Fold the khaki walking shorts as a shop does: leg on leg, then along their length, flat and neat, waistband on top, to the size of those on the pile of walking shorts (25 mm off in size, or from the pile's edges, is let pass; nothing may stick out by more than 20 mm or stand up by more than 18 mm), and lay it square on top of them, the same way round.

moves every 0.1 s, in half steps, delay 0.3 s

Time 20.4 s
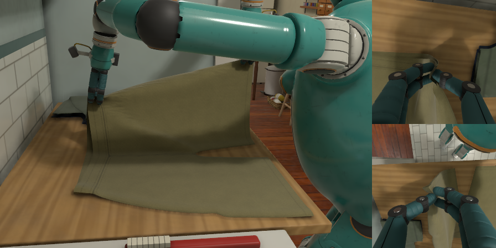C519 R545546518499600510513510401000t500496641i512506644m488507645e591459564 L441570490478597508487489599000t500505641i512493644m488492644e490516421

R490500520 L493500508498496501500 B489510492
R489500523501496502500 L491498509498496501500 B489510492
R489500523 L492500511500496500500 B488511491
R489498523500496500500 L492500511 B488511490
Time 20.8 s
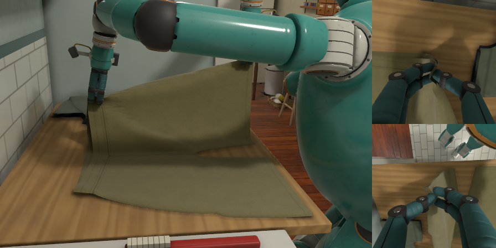C519 R545546518499600510513510401000t500496641i512506644m488507645e594461562 L441570490478597508487489599000t500505641i512493644m488492644e489516421

R487500524 L491500509501496502500 B488512490
R487500524502496499500 L490500511 B488512491
R487500524502496499500 L490500511500496500500 B488512491
R487500524500496500500 L492500511500496500500 B488512490
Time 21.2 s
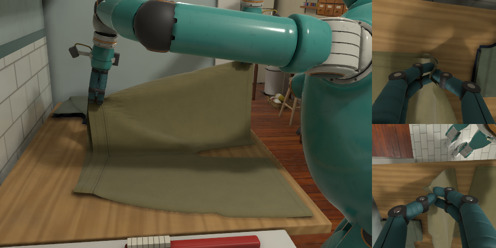C519 R545546518498600510513510401000t500496641i512506644m488507645e599462558 L441570490478597507488490599000t500505641i512493644m488492644e489516421

R487500524500496500500 L492500511500496500500 B488511490
R488498526500496500500 L491500509500496500500 B488511490
R488500526501496502500 L492500511500496500500 B488512491
R487500524501496502500 L490500511500496500500 B488512491
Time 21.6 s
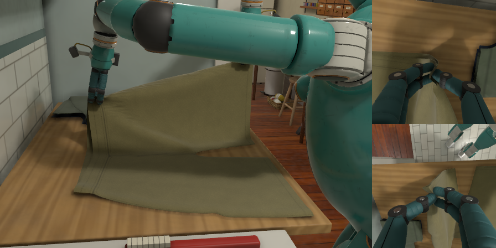C519 R545546518499599510513510401000t500496641i512506644m488507645e602464554 L441570490478597507487490599000t500505641i512493644m488492644e489517420

R488500521500496500500 L489500510500496500500 B488511491
R489500523 L492500511 B488511490
R490500525500498500500 L492498511501496502500 B488511491
R489498523500496500500 L491500509 B488511491
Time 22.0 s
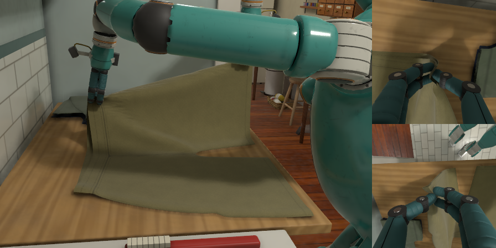C519 R545546518498599510513510401000t500496641i512506644m488507645e606466550 L441570490478597507487490599000t500505641i512493644m488492644e489517421

R488500521500496500500 L493500508500496500500 B489511492
R489500518501496502500 L493500508 B490510492
R490500520 L491500509500498500500 B490509492
R490500520500498500500 L493502510500498500500 B490509492
